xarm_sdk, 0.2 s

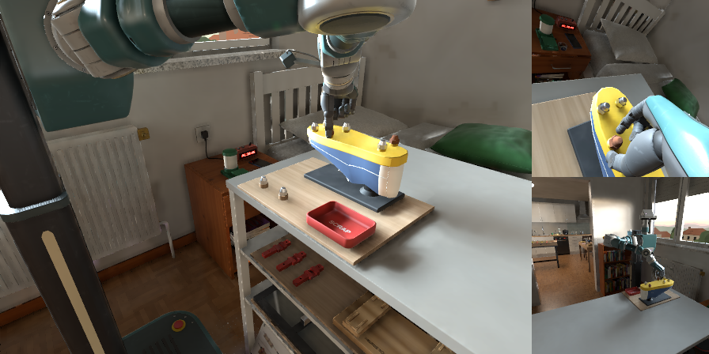R 506 -200 162, -1 0 -100, 82 58 0, 16, tips 15 25 125, 16 68 125, 6 44 73, -10 40 66, -21 39 60. Base. Camera -50 -673 397, 54 71 -45, 79 -62 -4
arm.set_servo_cartesian([506.3, -200.4, 161.8, -179.8, -0.3, 125.3])
arm.set_gripper_position(138)
arm.move_thumb(15.3, 25.3, 124.6)
arm.move_index(15.7, 68.1, 125.4)
arm.move_middle(6.3, 43.5, 72.9)
arm.move_ring(-9.6, 40.2, 65.9)
arm.move_little(-21.3, 39.1, 59.6)
base.move(0.0, 0.0, 0.0)

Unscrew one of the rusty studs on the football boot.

arm.set_servo_cartesian([505.9, -201.0, 161.1, -179.7, -0.4, 107.7])
arm.set_gripper_position(139)
arm.move_thumb(15.9, 25.3, 124.5)
arm.move_index(15.5, 67.1, 125.4)
arm.move_middle(6.0, 43.6, 74.1)
arm.move_ring(-9.6, 40.0, 65.8)
arm.move_little(-20.7, 39.5, 59.0)
base.move(-0.1, -0.1, 0.0)
